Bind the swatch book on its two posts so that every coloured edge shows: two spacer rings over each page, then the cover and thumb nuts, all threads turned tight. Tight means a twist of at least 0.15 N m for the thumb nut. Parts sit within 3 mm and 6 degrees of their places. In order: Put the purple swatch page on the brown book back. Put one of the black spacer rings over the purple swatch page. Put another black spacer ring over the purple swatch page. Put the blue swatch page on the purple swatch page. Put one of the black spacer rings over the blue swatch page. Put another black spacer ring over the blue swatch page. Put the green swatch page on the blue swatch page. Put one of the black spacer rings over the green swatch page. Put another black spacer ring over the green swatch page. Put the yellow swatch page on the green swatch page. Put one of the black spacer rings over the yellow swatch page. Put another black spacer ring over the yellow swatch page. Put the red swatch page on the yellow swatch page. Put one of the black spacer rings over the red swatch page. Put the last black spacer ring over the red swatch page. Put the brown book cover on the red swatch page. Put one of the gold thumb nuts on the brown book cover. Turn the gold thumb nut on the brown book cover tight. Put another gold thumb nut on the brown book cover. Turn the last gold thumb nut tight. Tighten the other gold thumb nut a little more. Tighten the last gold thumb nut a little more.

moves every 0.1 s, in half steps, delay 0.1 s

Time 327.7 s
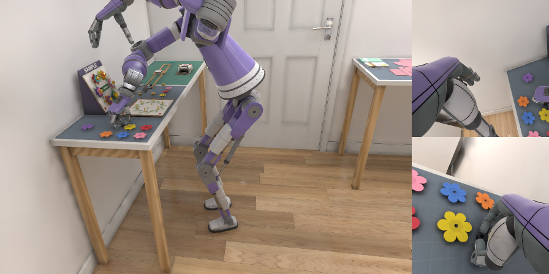C529 R401637533497600496436495423004t517532606i518560608m506543574r490540566e415576628 L421541502500600500599500513096t515512623i521394624m504394625r487393622e508518472

Rt501501499i500498498m500500498r500500498
Rt500504498i500496497m500500497r500500497
Rt500505498m500500497
Rt500506498i501494498m500500497r500500497
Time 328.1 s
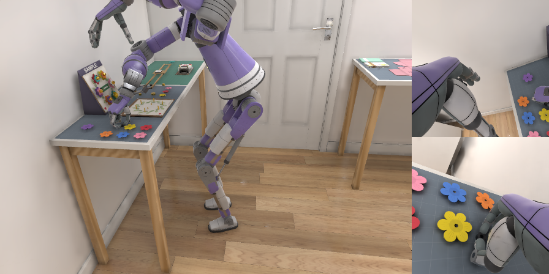C529 R401637533497600496436495423003t518533605i518559607m506543572r490540564e415576628 L421541502500600500599500513096t515512623i521394624m504394625r487393622e508518472

Rm500500497r500500497
Rm500500497
Rm500500497r500500497
Rm500500497
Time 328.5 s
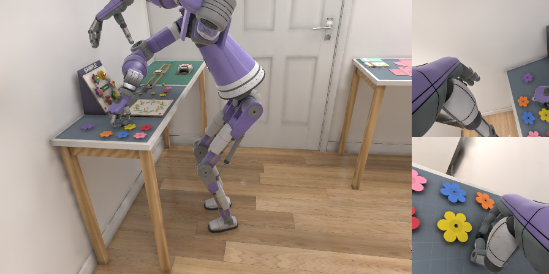C529 R401637533497600496436495423003t518533606i518559608m506544569r490540561e415576628 L421541502500600500599500513096t515512623i521394624m504394625r487393622e508518472

hold
Rm500500497r500501497
hold
R500498500
R500494500m500501498r500501499
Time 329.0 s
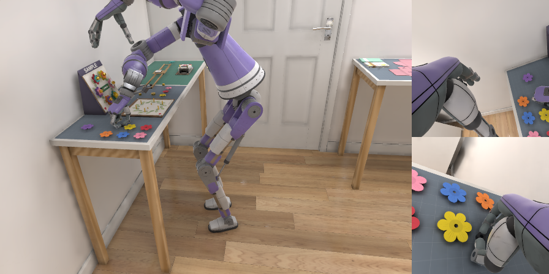C529 R401637533497600496436495423003t518534606i518559608m506544565r490541557e415576628 L421541502500600500599500513096t515512623i521394624m504394625r487393622e508518472

R500490500
R500486500
R500480502
R500470504e492478503
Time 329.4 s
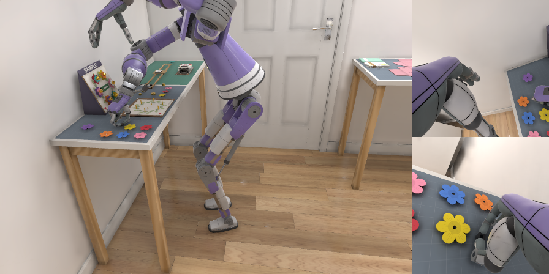C529 R401635533497600496436495423003t518534606i518559608m506545563r490542556e415575629 L421541502500600500599500513096t515512623i521394624m504394625r487393622e508518472

R499444512500498500500e482462514
R498420524500496500500e477450530
R497416550500494500500
R495428570500494500500
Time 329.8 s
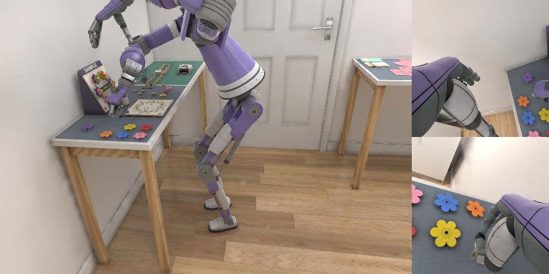C529 R401624536497600496437495422003t518534606i518559608m506545563r490542556e412568632 L421541502500600500599500513096t515512623i521394624m504394625r487393622e508518472

R494452574
R496474562502498498500
R498490536502498498500
hold
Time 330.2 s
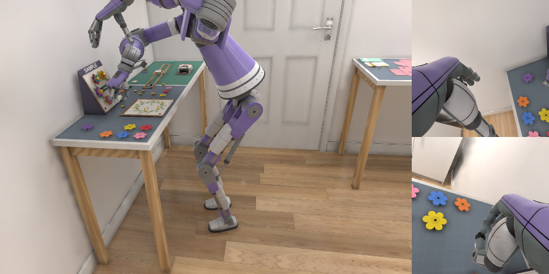C529 R400613549497600495439494421003t518534606i518559608m506545563r490542556e409562647 L421541502500600500599500513096t515512623i521394624m504394625r487393622e508518472

hold
hold
B500500499
B500500490
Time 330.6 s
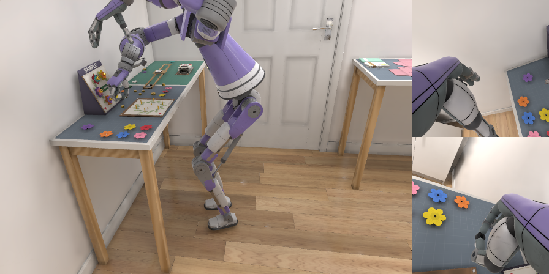C529 R400613551497600496440495420003t518534606i518559608m506545563r490542556e409561648 L421541502500600500599500513096t515512623i521394624m504394625r487393622e508518472

B500501474
B499501456
B499501443
B499501435
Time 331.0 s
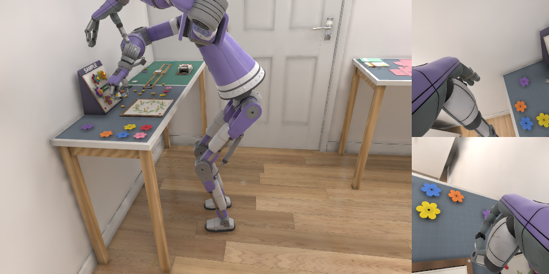C529 R397613559497600497434495425003t518534606i518559608m506545563r490542556e413561654 L415541508500600500600500506096t515512623i521394624m504394625r487393622e500518472

B499502434
Rt499504498i501493496r500501500 B499502440
B500501452
B500501469
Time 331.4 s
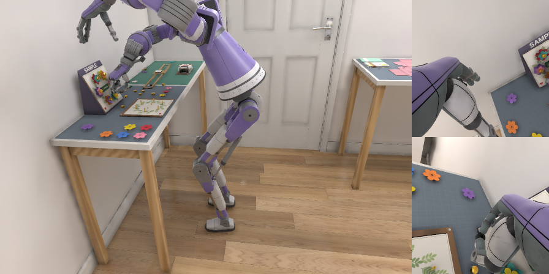C529 R393613579496600497422495438003t518534606i518559608m506545563r490543556e426561670 L401541526500600500599500488096t515512623i521394624m504394625r487393622e478517476

B500500487
hold
hold
hold
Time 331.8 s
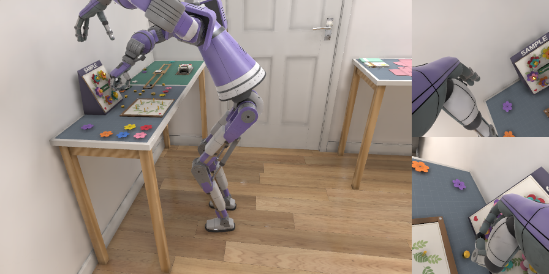C529 R392613586496600497418495443003t517534606i518559608m506545563r490543556e431561675 L397541532500600500598500482096t515512623i521394624m504394625r487393622e471518477

hold
R512500523
R523500547500498500500
R537500574500496500500
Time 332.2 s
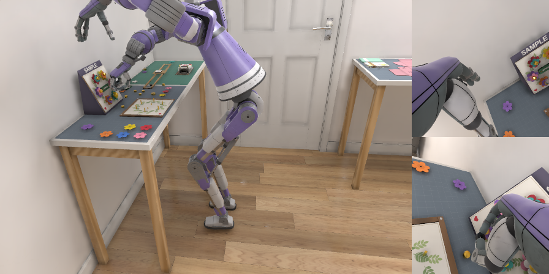C529 R393613587496600497418495442003t517534606i518559608m506545563r490543556e431561676 L397541532500600500598500483096t515512623i521394624m504394625r487393622e471518477

R543502587500494500500e550488586
R549502595500494498500
R548500597500494498500
R548500599
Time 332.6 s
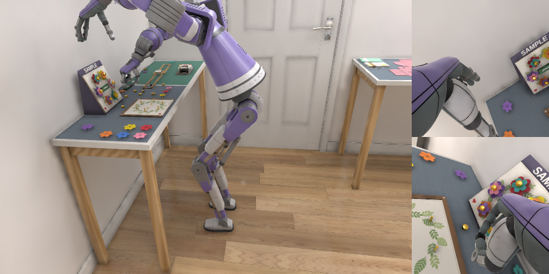C529 R401613604496600497420495440003t517534606i518559608m506545563r490543556e441560693 L397541532500600500598500483096t515512623i521394624m504394625r487393622e471518477

R549502595500496500500
R550502600500494500500e599474574
R548502599500494498500e605466569
R545500595500494498500e607468557
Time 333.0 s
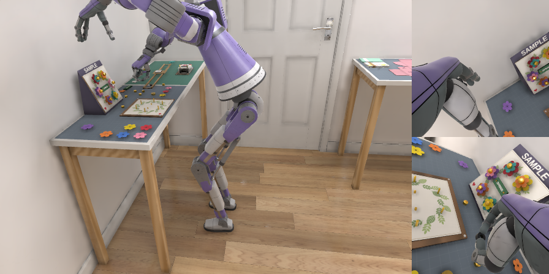C529 R412613625496600497423495437003t517534606i518559608m506545563r490543556e460556711 L397541532500600500598500483096t515512623i521394624m504394625r487393622e471518477

R546502597e616472548
R548500597500496500500e621472537
R548500597500494500500e624472527
R548502597500494500500e619474514
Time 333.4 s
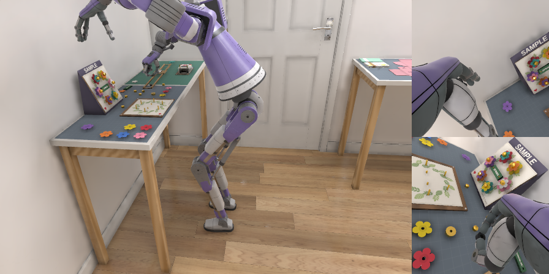C529 R422613645496600497425495434003t517534606i518559608m506545563r490543556e485550722 L397541532500600500598500483096t515512623i521394624m504394625r487393622e471518477

R546502597500494498500
R546500599
R546502597502494500500
R548502597502494500500
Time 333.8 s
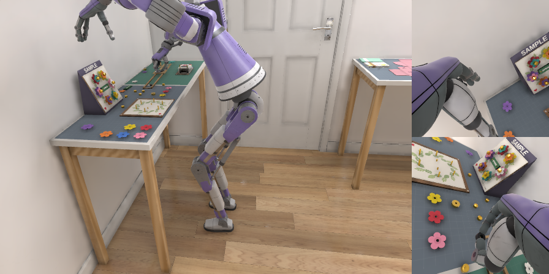C529 R432613666497600496427495431003t517534606i518559608m506545563r490543556e509545723 L397541532500600500598500483096t515512623i521394624m504394625r487393622e471518477

R548502597500494500500
R548500599500494498500e566494481
R548500599500494498500e556502480
R549502595502494500500e546504481
